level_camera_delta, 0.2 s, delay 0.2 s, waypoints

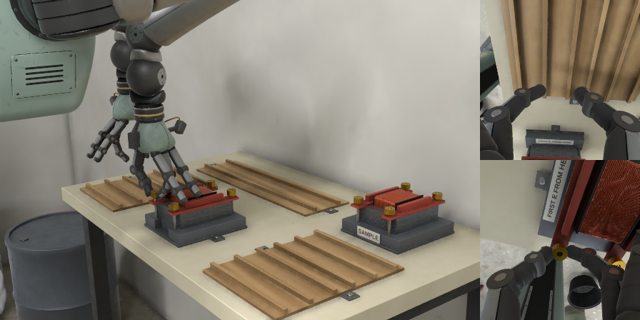R -187 390 1202, 0 100 1, 82 0 -57, 13, tips 0 -16 144, 23 92 138, 0 14 146, -23 94 137. L -262 370 1429, 0 100 0, 83 0 56, 33, tips 0 26 145, 23 -102 129, 0 -25 147, -23 -102 129. Base. Camera 470, -1 27 96, 100 3 0

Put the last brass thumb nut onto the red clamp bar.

R500500500500578501487t500513494i500505496m500479491r500500500 L500500500500500500499t500500500i500500500m500500500r500500499 B500500500
